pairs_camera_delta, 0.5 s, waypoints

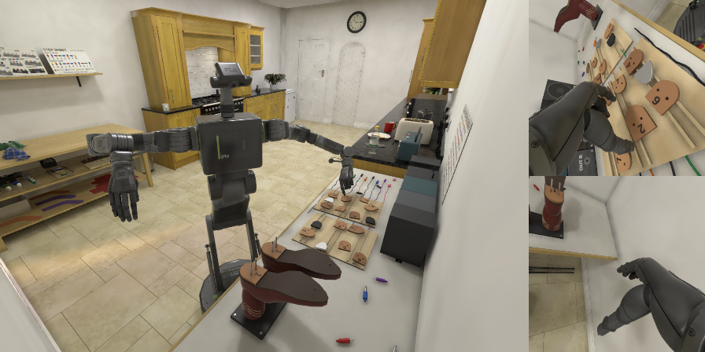R -436 106 818, 1 90 43, 34 41 -85, 96, tips 15 -12 123, 21 106 124, 4 106 125, -13 107 122, -28 104 102. L 485 85 1428, 30 93 24, 54 -37 76, 57, tips 15 2 124, 15 -96 125, 6 -44 74, -10 -40 66, -22 -39 59. Base. Camera 778, 0 -90 -44

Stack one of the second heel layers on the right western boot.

R: position x=+0 y=+0 z=+0 rotation rx=+0.1 ry=+0.0 rz=+0.0 | L: position x=+2 y=+46 z=+22 rotation rx=-0.5 ry=-0.4 rz=-0.4 grip=+1 thumb thumb_x=+0 thumb_y=+0 thumb_z=+0 index index_x=+0 index_y=+0 index_z=+0 middle middle_x=+0 middle_y=+0 middle_z=+0 ring ring_x=+0 ring_y=+0 ring_z=+0 little little_x=+0 little_y=+0 little_z=+0 | base forward=+0 left=+0 turn_left=+0.0
